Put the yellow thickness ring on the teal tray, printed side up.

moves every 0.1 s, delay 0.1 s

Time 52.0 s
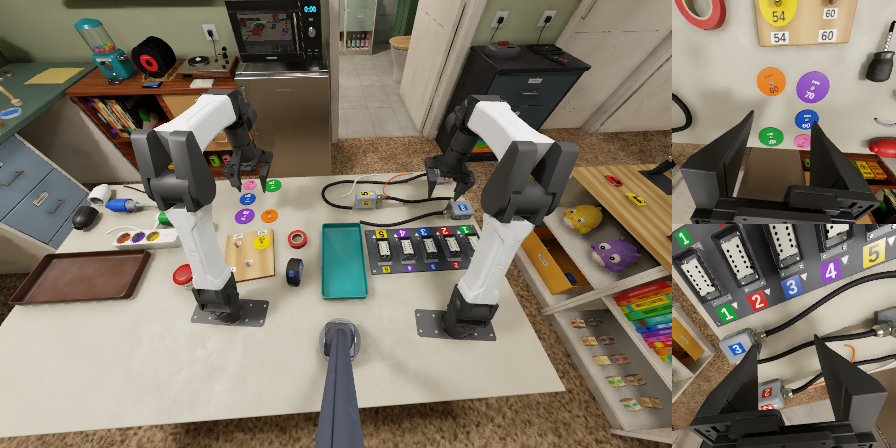C554 R584629371500600500400500506075 L435629379500600500400500505075

hold
L501500494
L503501485
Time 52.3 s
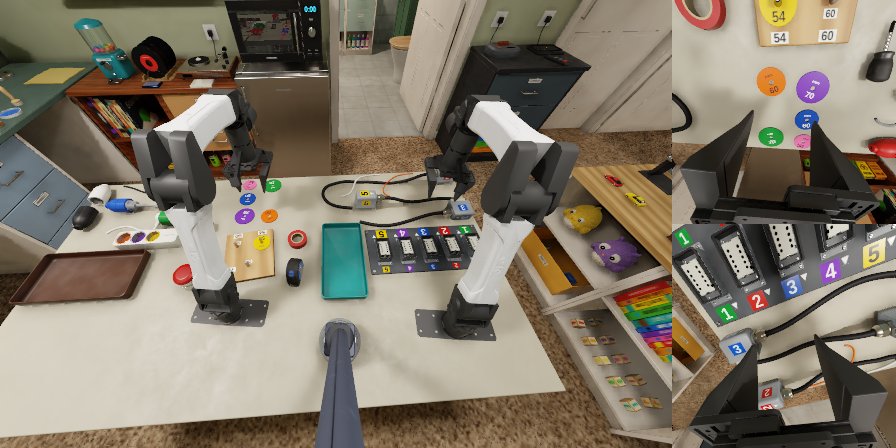C554 R584629371500600500400500506075 L435629379500600500400500506075

L506502472
L509503459
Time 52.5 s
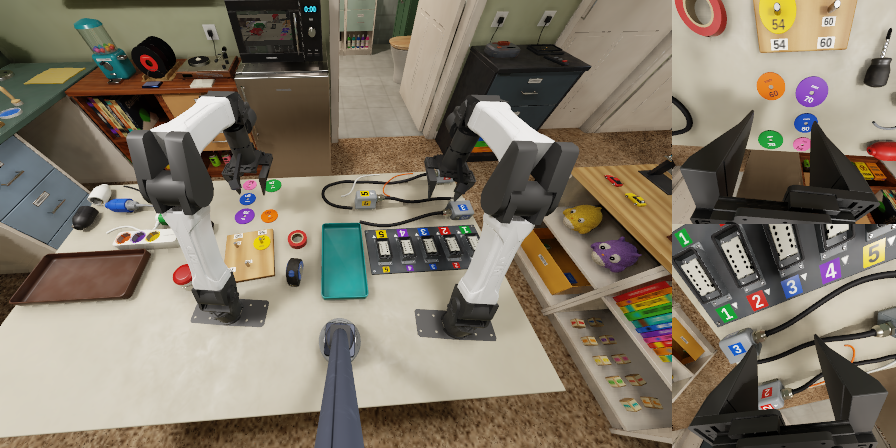C554 R584629371500600500400500506075 L436629377500600500400500506075

L511507451
L511512446
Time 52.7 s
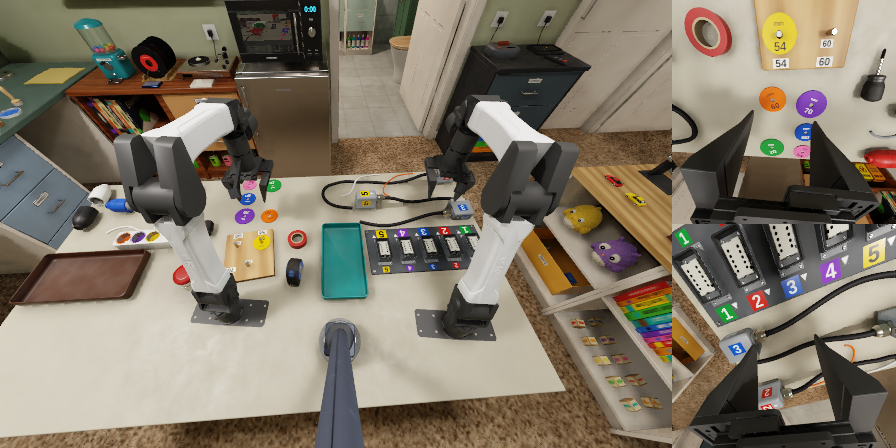C554 R584629371500600500400500506075 L438630368500600500400500506075

L510520449
L509529456
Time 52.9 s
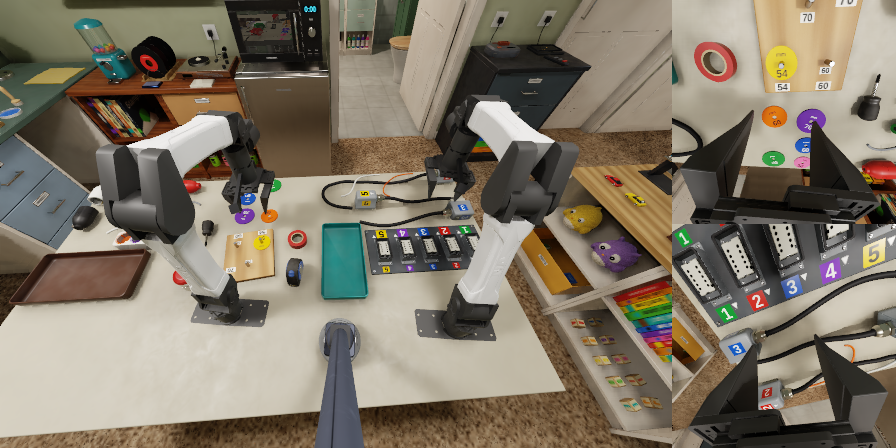C554 R584629371500600500400500506075 L439632360501600500400501506075

L507533469
L504530483
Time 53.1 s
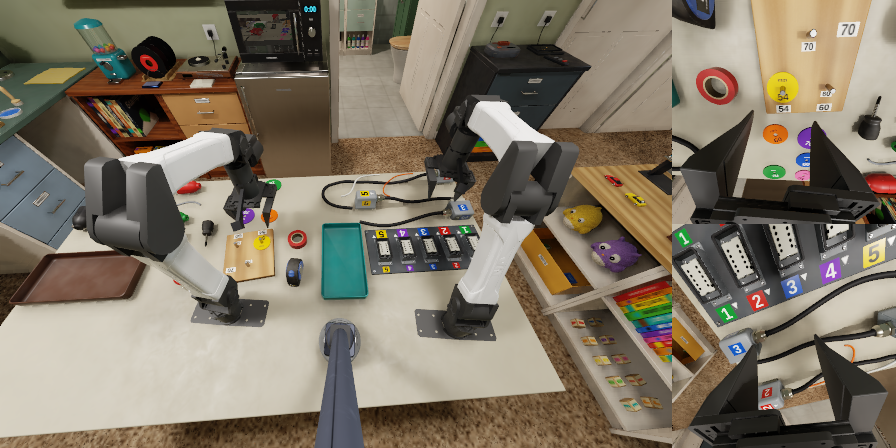C554 R584629371500600500400500506075 L441638350501600500400501506075

L501521492
hold
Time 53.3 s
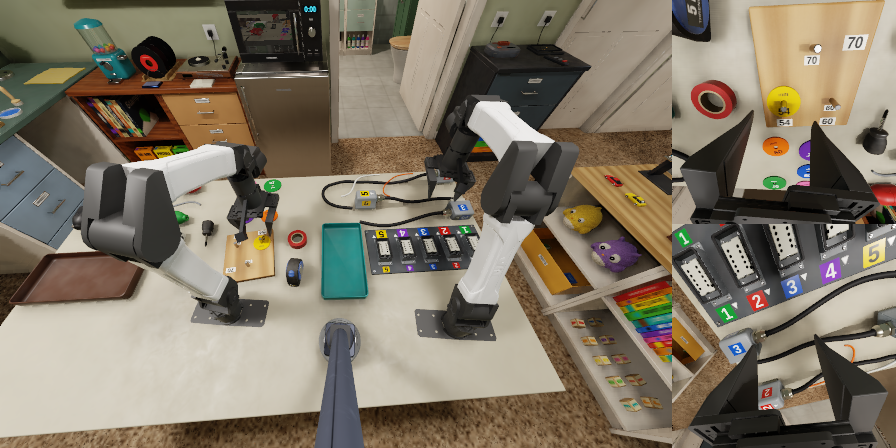C554 R584629371500600500400500506075 L442643347501600500400501506075

hold
L500501500
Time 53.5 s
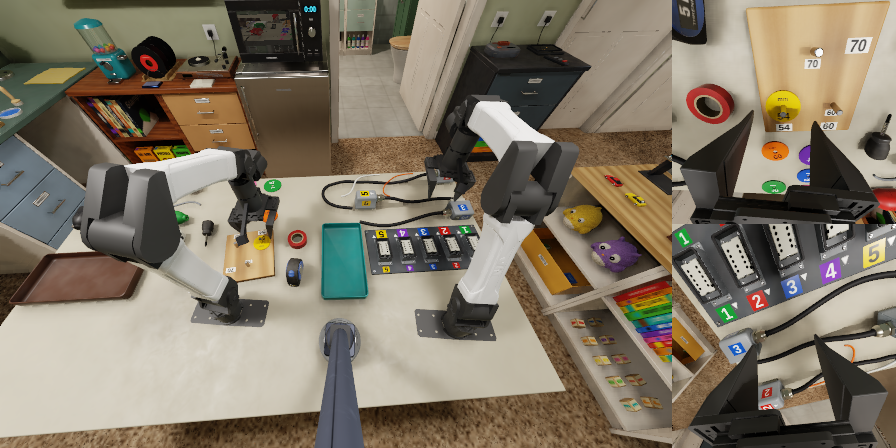C554 R584629371500600500400500506075 L442645347501600500400501506075

L500501500500500501491
L500505501
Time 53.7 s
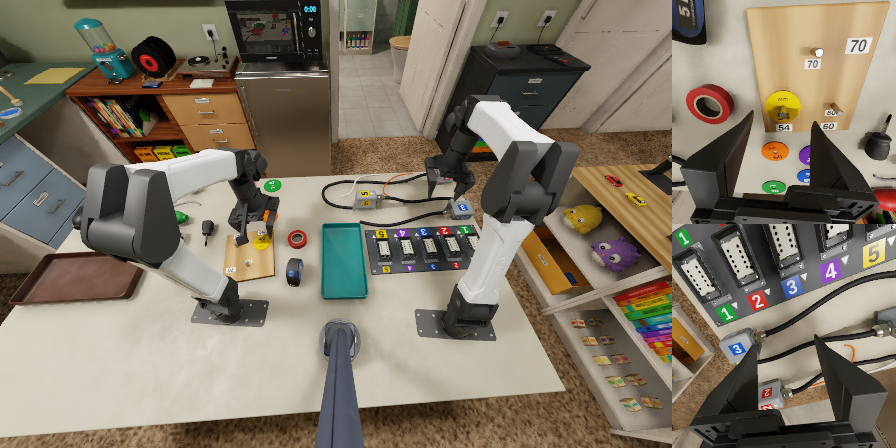C554 R584629371500600500400500506075 L442645346501600500400501505075

L500513502500500500500
L500518502
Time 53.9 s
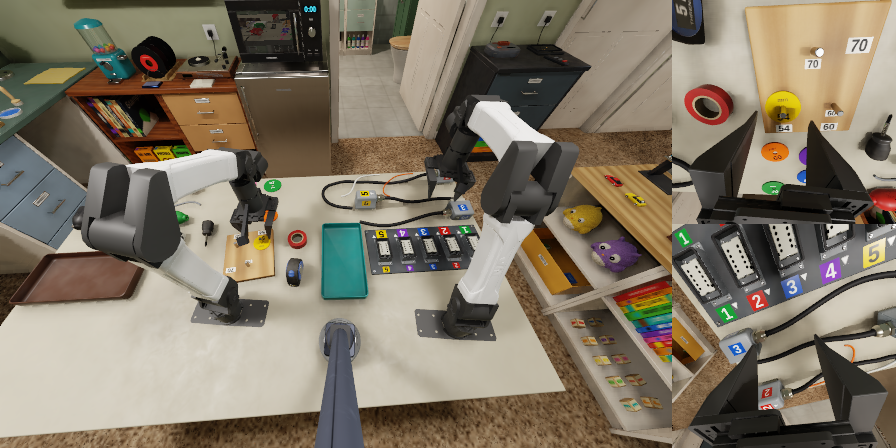C554 R584629371500600500400500506075 L442646347500600500400500506066

L501520501500500499500
L501518500
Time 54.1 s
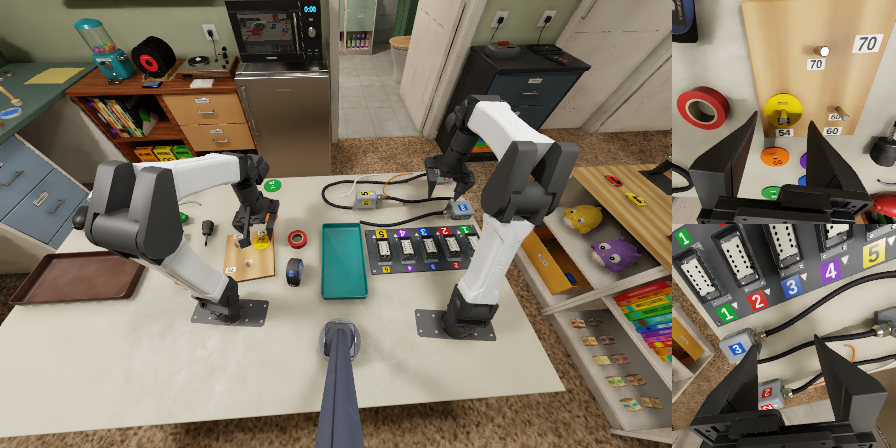C554 R584629371500600500400500506075 L442650347500600500400500505066

L501514500
L500508500
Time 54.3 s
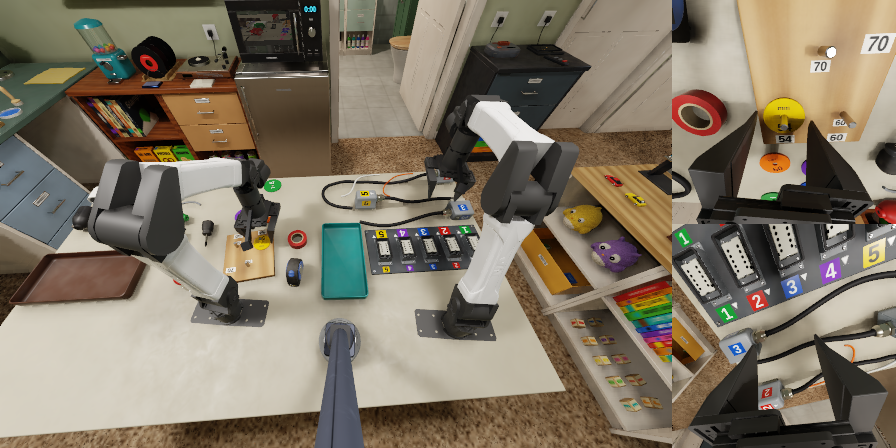C554 R584629371500600500400500506075 L442653347501600500400501505066

L500504500
hold
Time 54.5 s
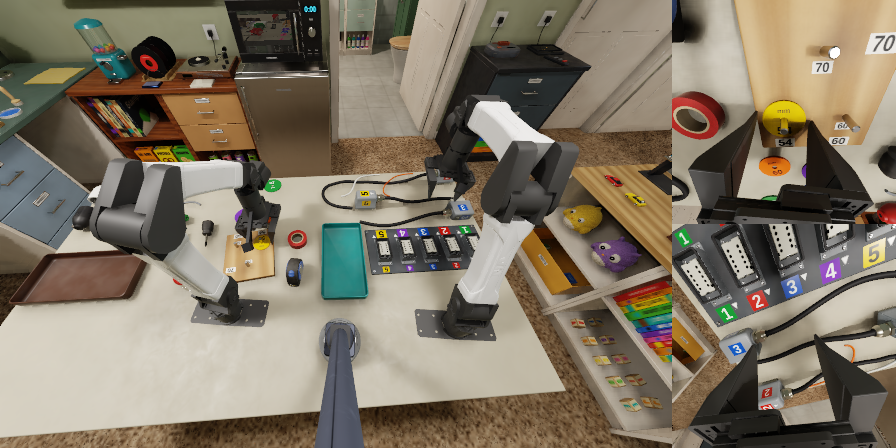C554 R584629371500600500400500506075 L442654347501600500400501505066

hold
L500501500500500500460
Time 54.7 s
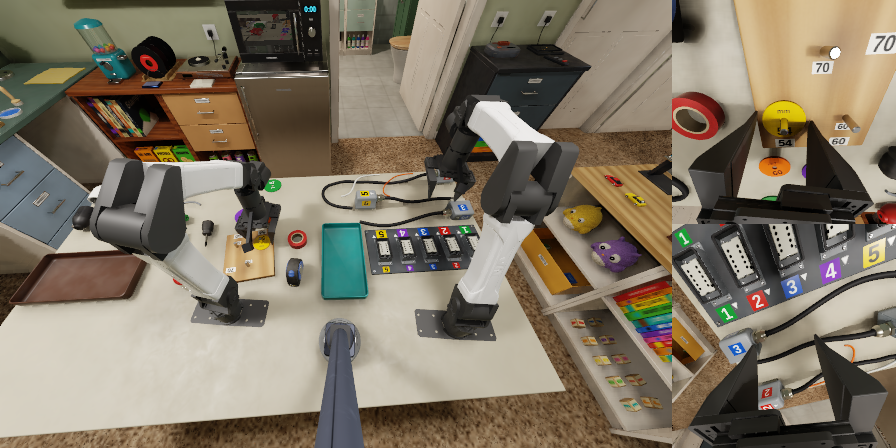C554 R584629371500600500400500506075 L442654347501600500400501505066

L500501500500500500460
L500501500500500500460
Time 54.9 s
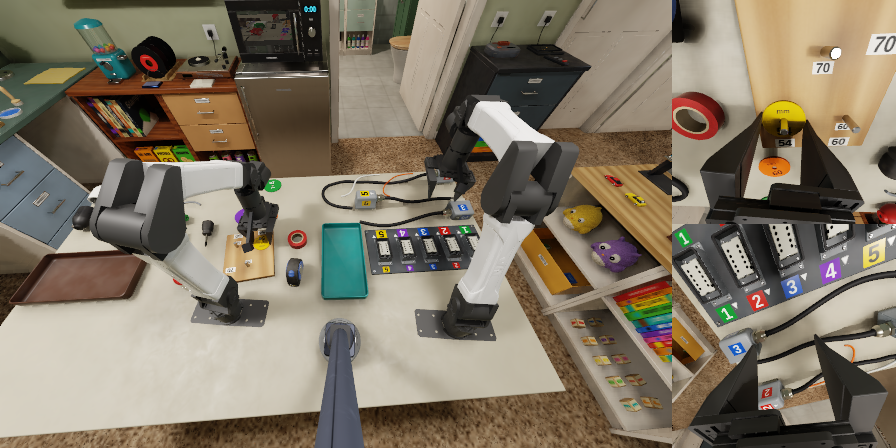C554 R584629371500600500400500506075 L442655347501600500400501505053

L500501500500500500490
L500501500500500500490
L500501500500500500490
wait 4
L500496500
L500490500
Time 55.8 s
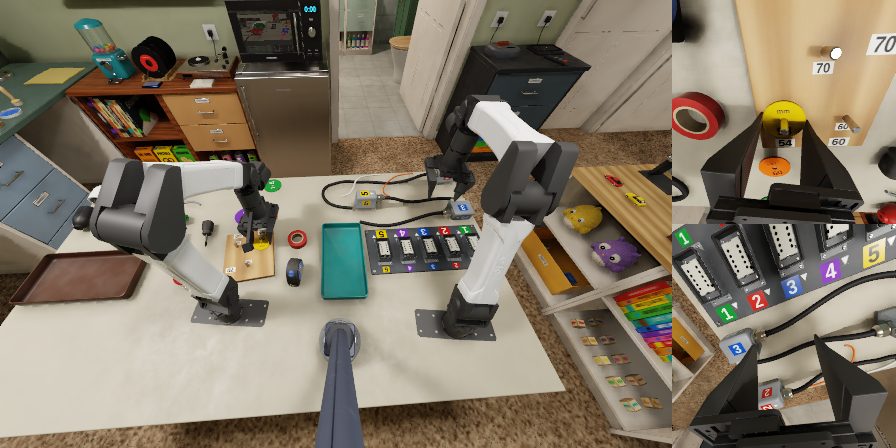C554 R584629371500600500400500506075 L442654347501600500400501505052

L500481501
L501474500
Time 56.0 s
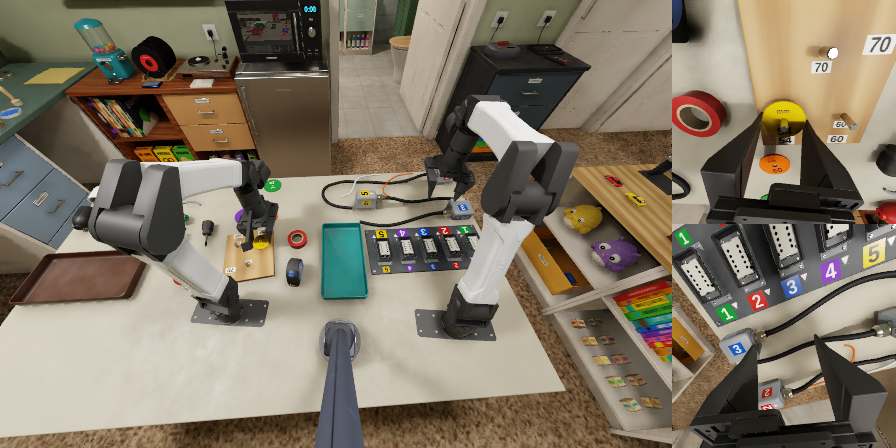C554 R584629371500600500400500506075 L442652347501600500400501505052

L509465498
L519460496
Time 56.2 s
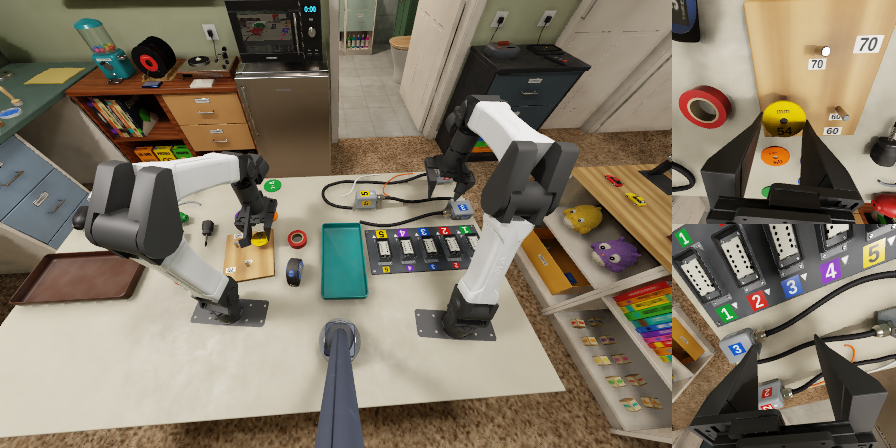C554 R584629371500600500400500506075 L442649347501600500400501505052

L535467493
L548479490500500500500
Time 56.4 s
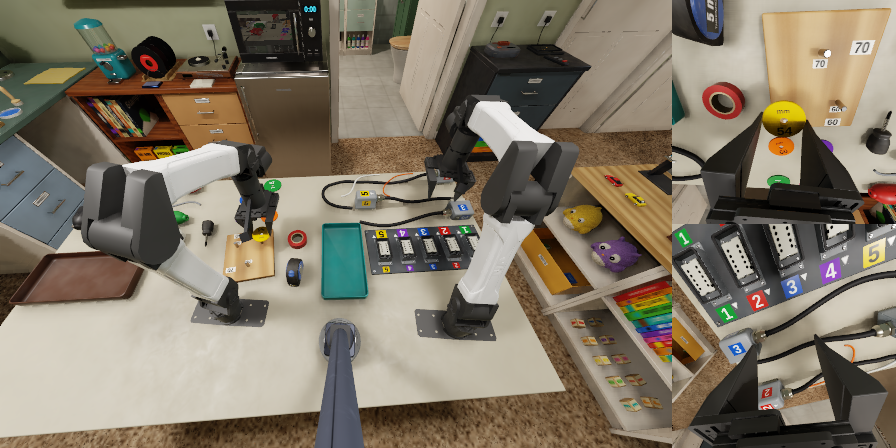C554 R584629371500600500400500506075 L446641346502600500400502504052

L556490488
L560496487
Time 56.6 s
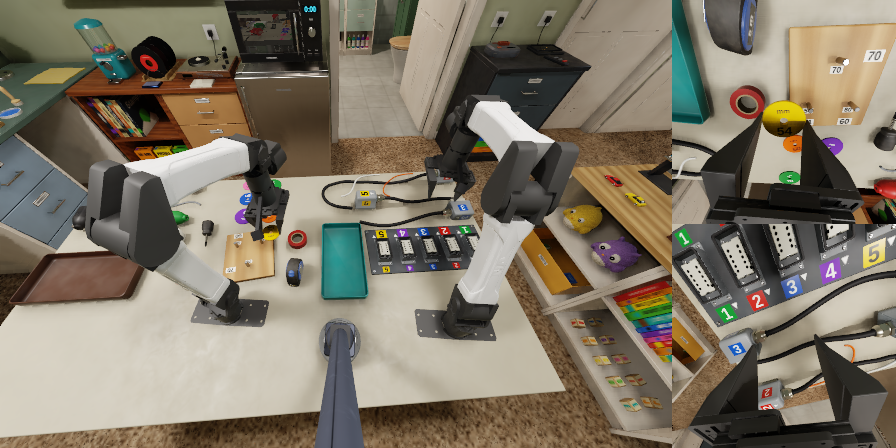C554 R584629371500600500400500506075 L457636344502600500400502504052

L559499487
L559500487
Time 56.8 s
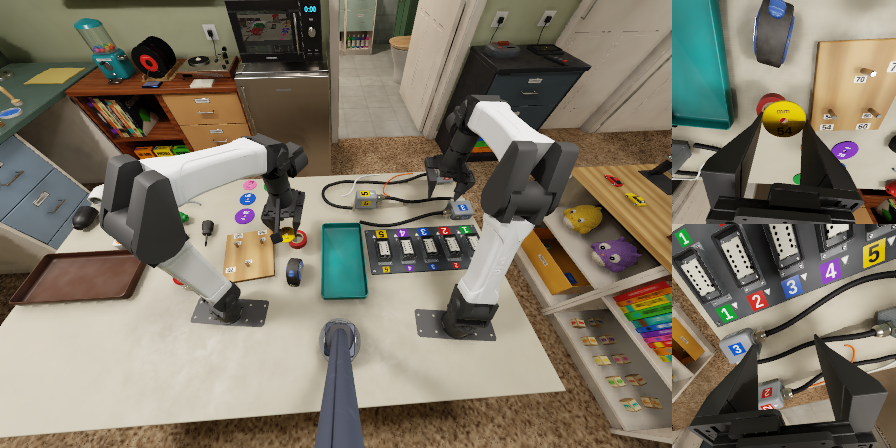C554 R584629371500600500400500506075 L468636342501600500400501506052

L559501487
L559502486
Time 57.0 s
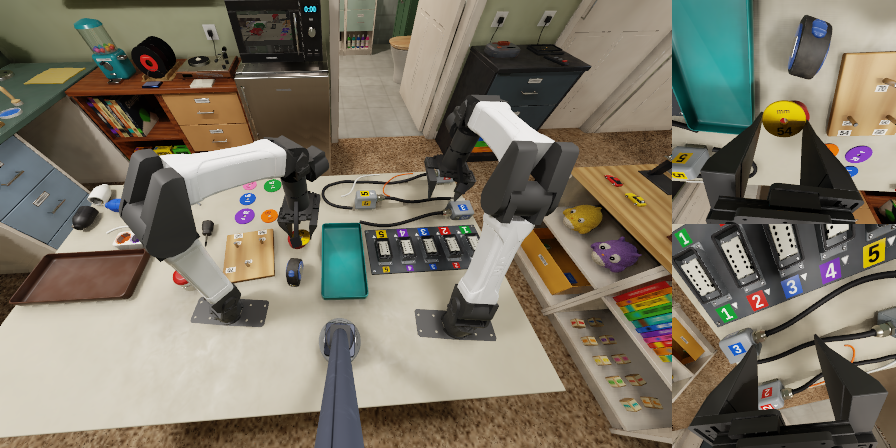C554 R584629371500600500400500506075 L476636340501600500400501506052

L558506487
L556512488
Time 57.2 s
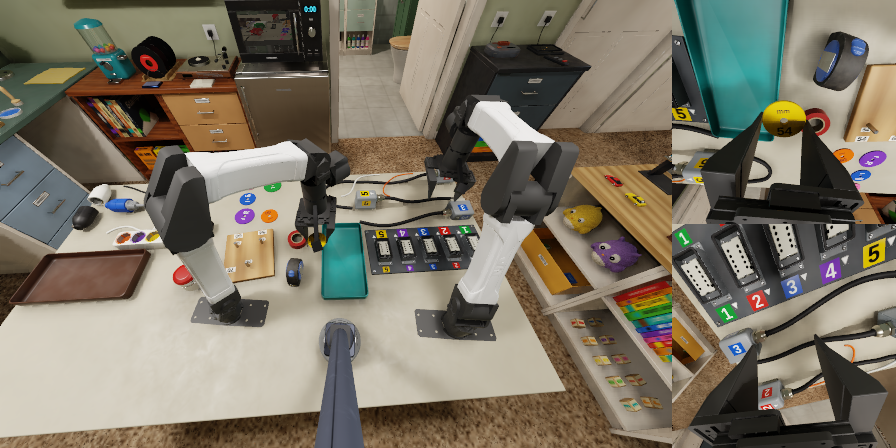C554 R584629371500600500400500506075 L491636337501600500400501506052

L546523490
L533532493
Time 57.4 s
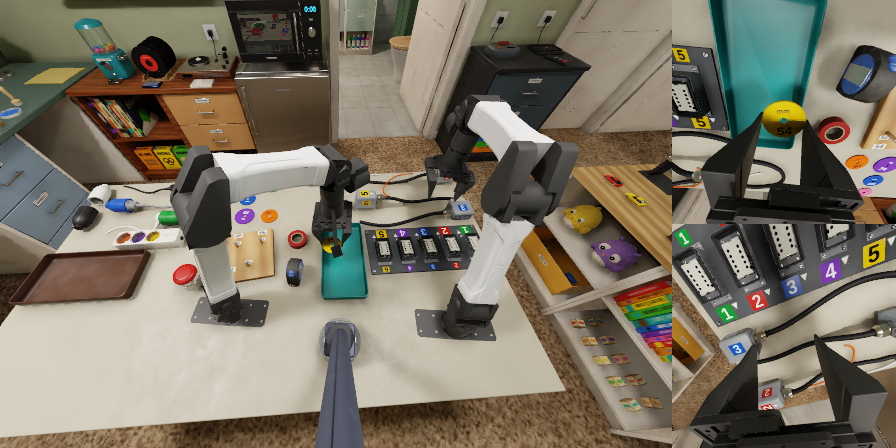C554 R584629371500600500400500506075 L501639335501600500400501506052

L518532496
L509527498
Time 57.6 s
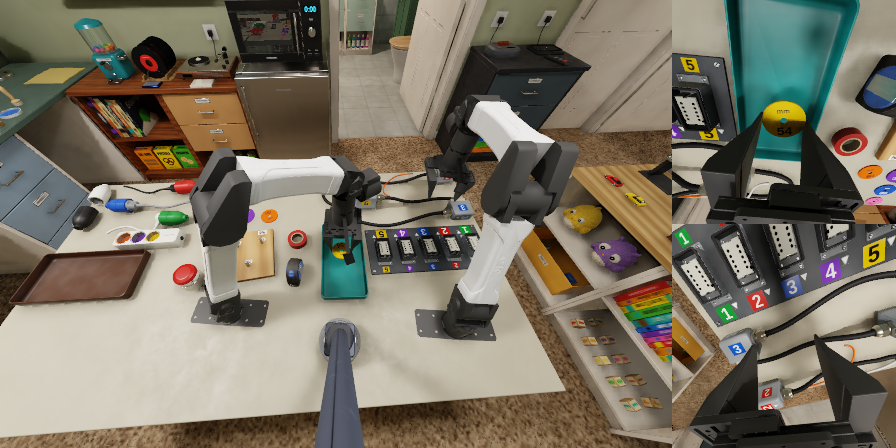C554 R584629371500600500400500506075 L506643334501600500400501505052

L502517500
L500508501
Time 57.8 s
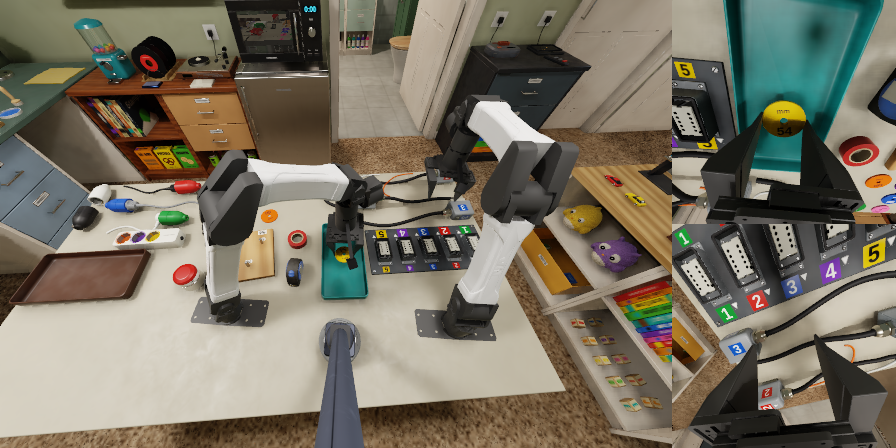C554 R584629371500600500400500506075 L508650333501600500400501505052

hold
hold
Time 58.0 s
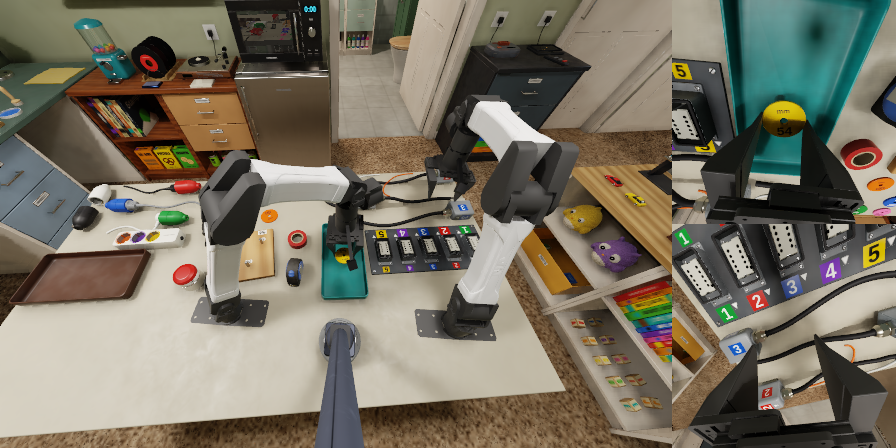C554 R584629371500600500400500506075 L508650333501600500400501506052

L499506501
L499511501
L500513500
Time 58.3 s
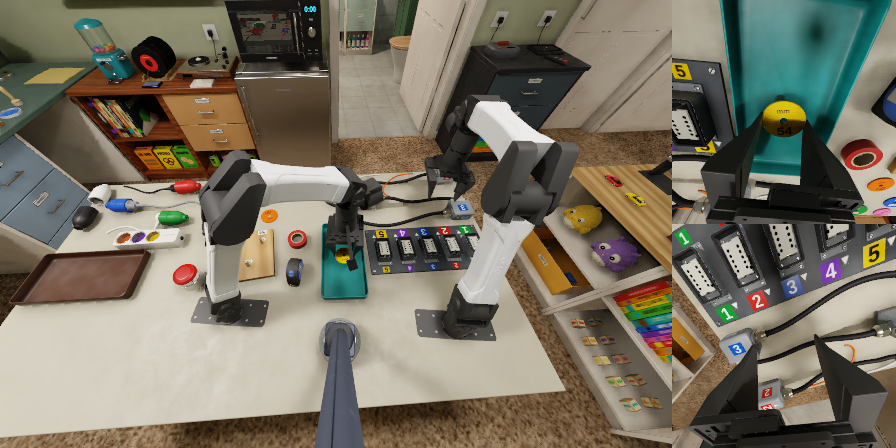C554 R584629371500600500400500506075 L508651333501600499400501505052

L500512500
L499510501
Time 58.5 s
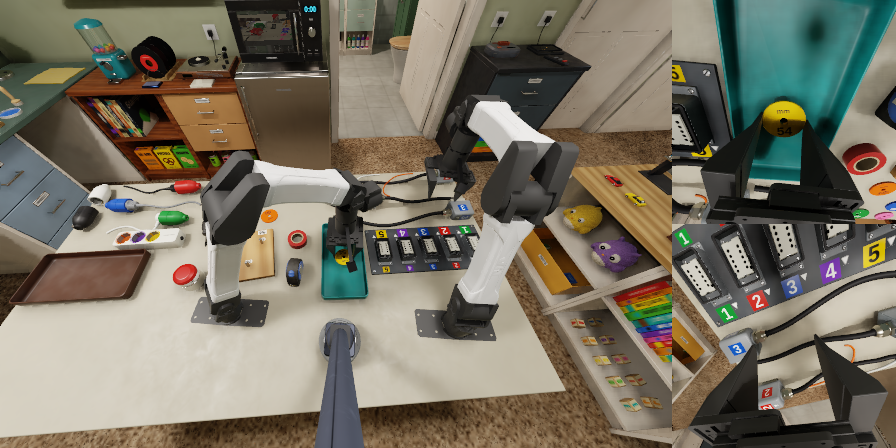C554 R584629371500600500400500506075 L508653333501600499400501506052

L500507501
L500504501
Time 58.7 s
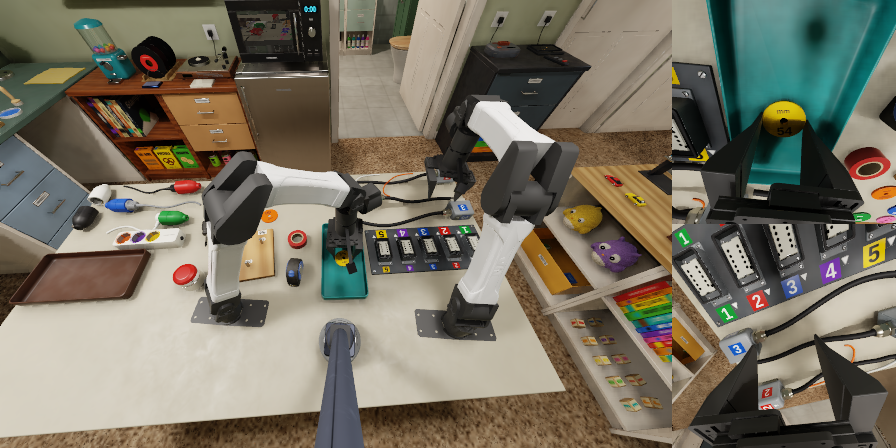C554 R584629371500600500400500506075 L508655333501600499400501505052

hold
hold
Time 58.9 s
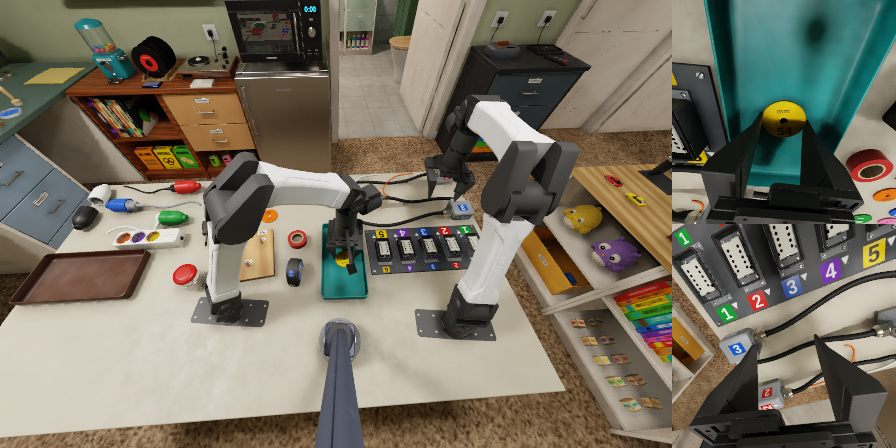C554 R584629371500600500400500506075 L508656333501600500400501505052

L500501500500500500512
hold
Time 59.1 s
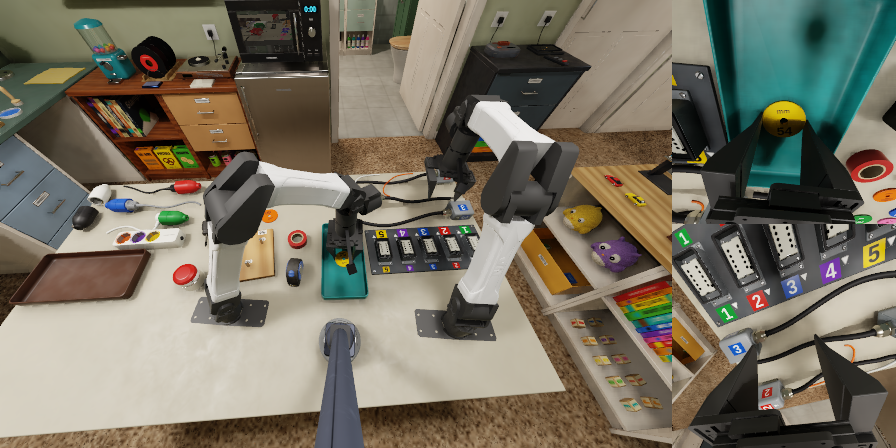C554 R584629371500600500400500506075 L508656333501600500400501505052

hold
hold
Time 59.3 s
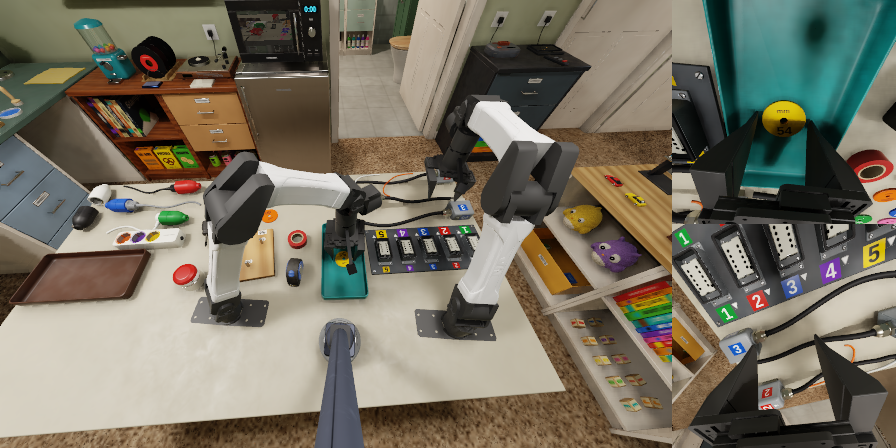C554 R584629371500600500400500506075 L508656333501600499400501505064

L500500501
L499491501
L500480501
L500464501
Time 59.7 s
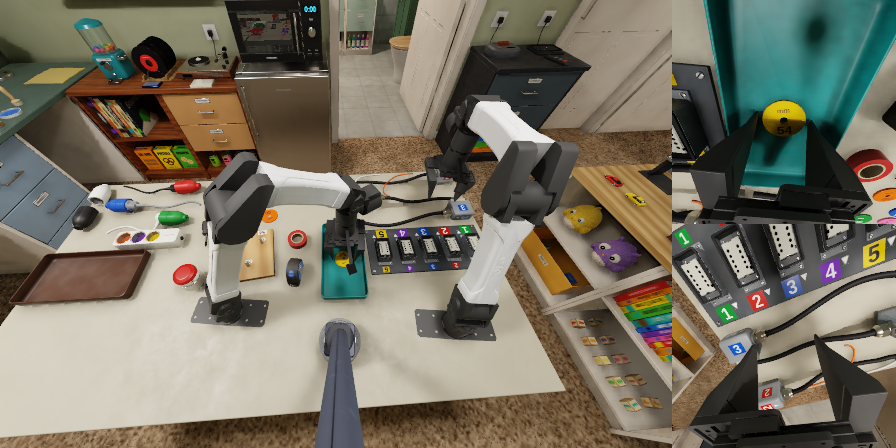C554 R584629371500600500400500506075 L508656333501600499400501505064

L500453501
L500452500
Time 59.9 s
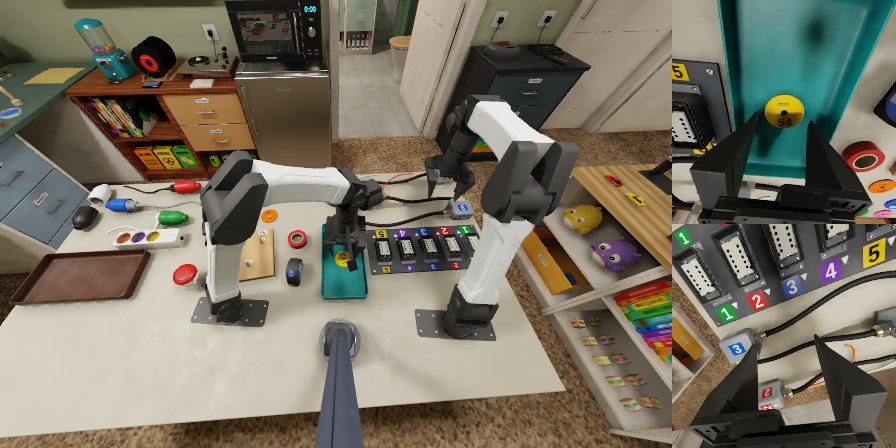C554 R584629371500600500400500506075 L508649334501600499400501505064

L499460500
L499475500
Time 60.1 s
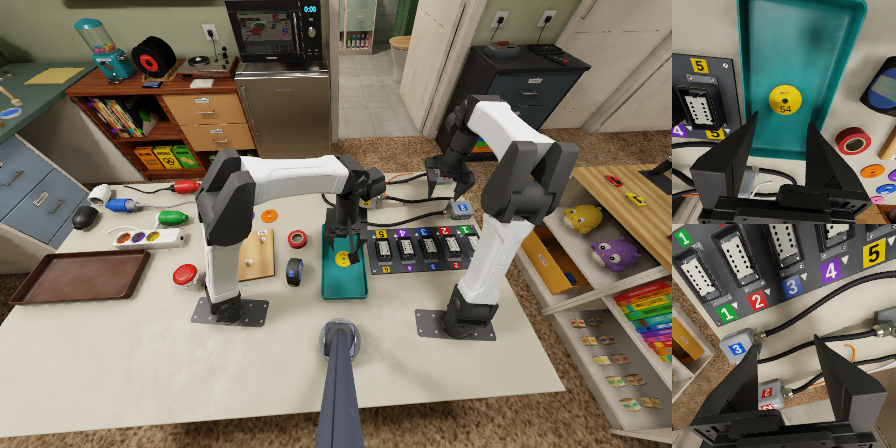C554 R584629371500600500400500506075 L508640334502600500400502506064

hold
hold
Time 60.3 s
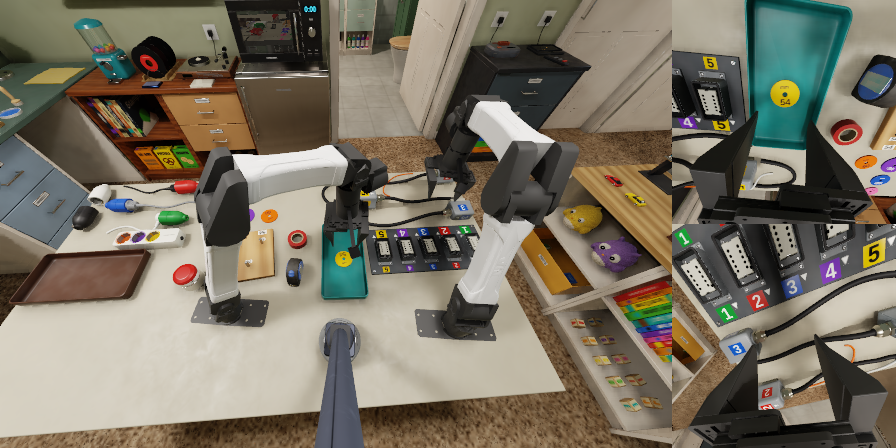C554 R584629371500600500400500506075 L508635334501600499400501506064

hold
hold
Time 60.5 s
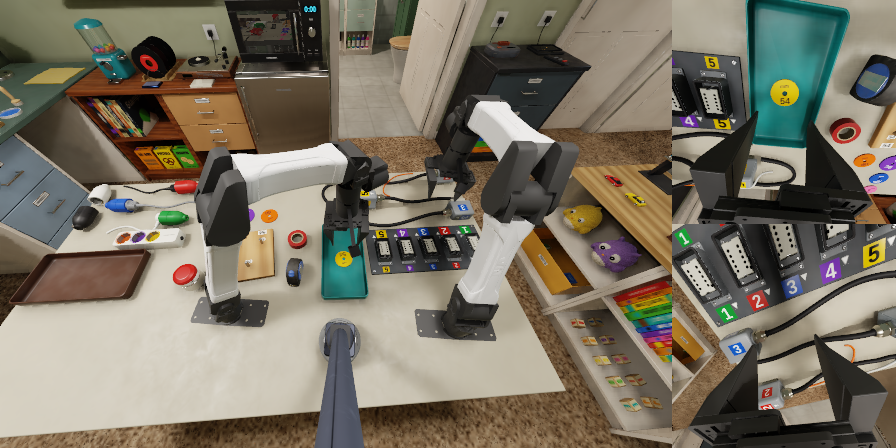C554 R584629371500600500400500506075 L508634334501600499400501505064

hold
hold
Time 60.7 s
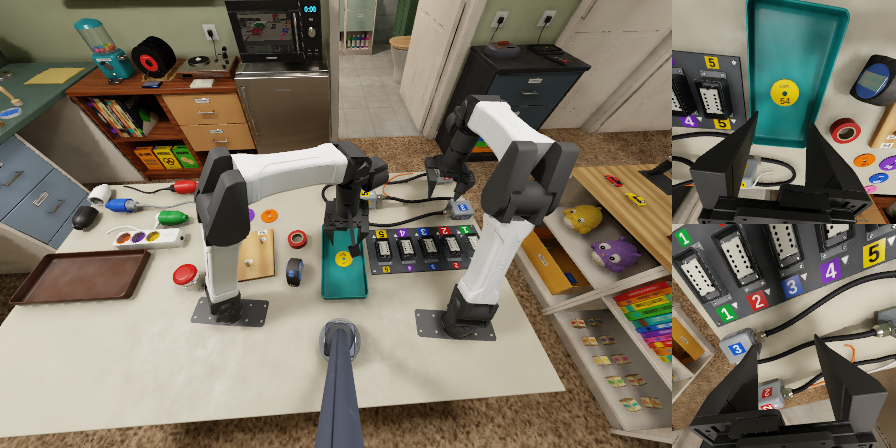C554 R584629371500600500400500506075 L508634334501600499400501506064

hold
hold
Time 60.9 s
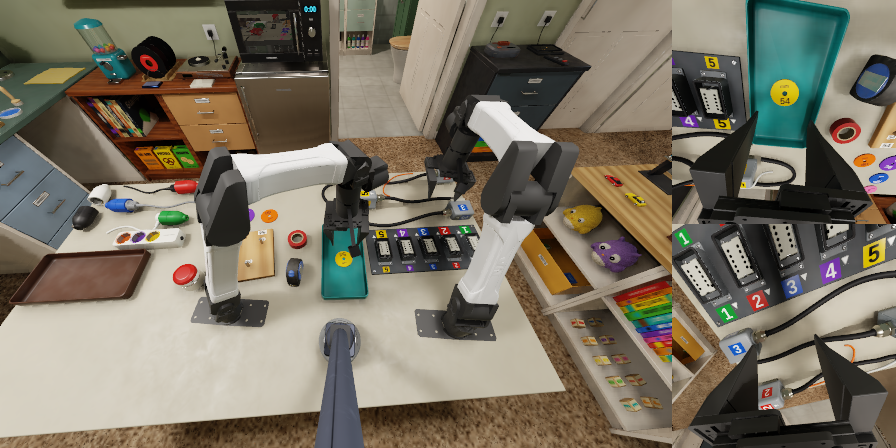C554 R584629371500600500400500506075 L508634334501600499400501506064

hold
hold
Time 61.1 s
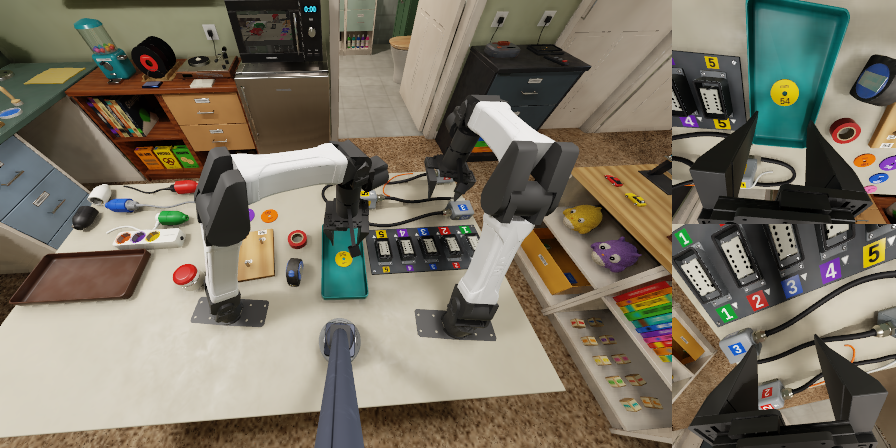C554 R584629371500600500400500506075 L508634334501600499400501506064

done
